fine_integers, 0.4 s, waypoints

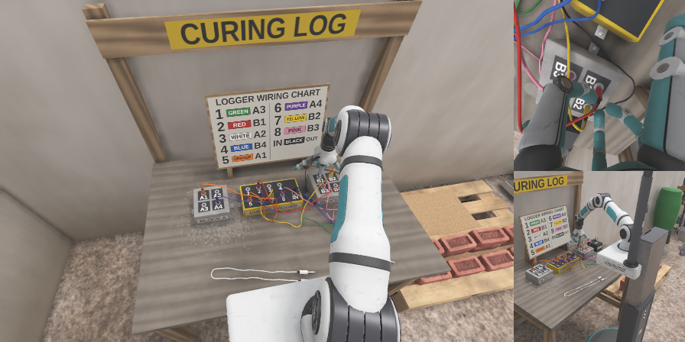R 678 -243 125, 1 -1 -100, 88 -47 1, 20, tips 0 -18 133, 113 -37 129, 11 15 132, -11 15 133, -113 -37 129. Base. Camera 20 172 976, 63 -12 -76, -18 -98 0
67816,-24349,12503,26868,16122,23,2039,0,-1785,13267,11311,-3691,12887,1062,1464,13246,-1096,1509,13252,-11307,-3665,12896,0,0,0

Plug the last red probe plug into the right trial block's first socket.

67795,-24363,12473,26866,16131,33,461,0,-917,13269,11309,-3693,12905,563,792,13257,-594,833,13266,-11364,-3642,12831,0,17,1
